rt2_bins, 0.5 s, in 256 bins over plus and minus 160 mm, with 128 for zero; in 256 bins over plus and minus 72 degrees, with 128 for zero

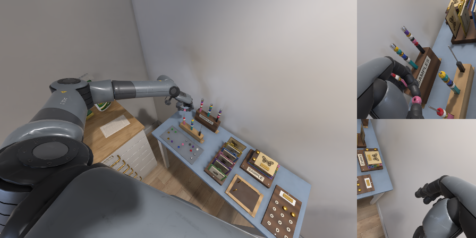R 254 -682 1361, -26 -12 -96, 93 24 -28, 96, tips 17 -13 122, 29 106 123, 6 107 125, -18 107 121. L 600 177 984, 1 1 -100, -49 87 0, 2, tips 17 -32 107, 25 -57 109, 6 -44 66, -13 -42 58. Base. Head 22 53. Camera 120 27 1558, 56 22 -80, 37 -93 0

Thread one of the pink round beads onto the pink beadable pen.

0 128 128 128 128 128 128 0 128 128 128 128 128 128 128 128 128 128 128 128 120 130 118 128 128 128 255 128 128 128 128 128 128 128 128 128 128 128 128 128 128 128 128 128
